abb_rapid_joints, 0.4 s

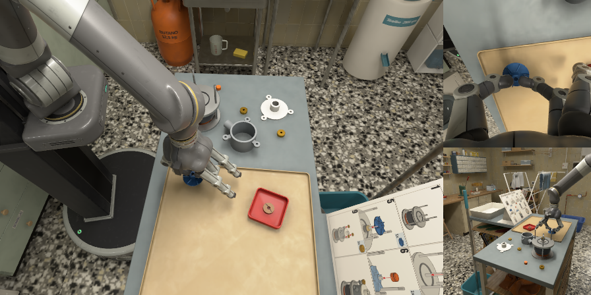R joints 43 15 8 116 -18 56 -25, 433 -273 918, 0 0 -100, 92 -40 0, 9, tips 0 -19 158, 30 113 167, 0 13 160, -30 112 167. Torso joints 676. Camera 476 -603 1563, 6 53 -85, 99 -14 -2
MoveAbsJ [43.4,15.4,8.1,116.2,-17.8,56.4,-25.0], vmax, fine, tool0;
g_MoveTo 8.8;
Set_thumb [0.0,-19.4,158.4];
Set_index [30.3,112.6,166.7];
Set_middle [0.0,12.7,160.3];
Set_ring [-30.3,112.3,166.9];
Set_torso [676.2];

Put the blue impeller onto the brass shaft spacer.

MoveAbsJ [40.2,6.4,9.8,112.7,-21.1,71.7,-29.0], vmax, fine, tool0;
g_MoveTo 0.0;
Set_thumb [0.0,-12.4,154.8];
Set_index [30.3,99.5,174.8];
Set_middle [0.0,2.1,154.8];
Set_ring [-30.3,99.2,174.1];
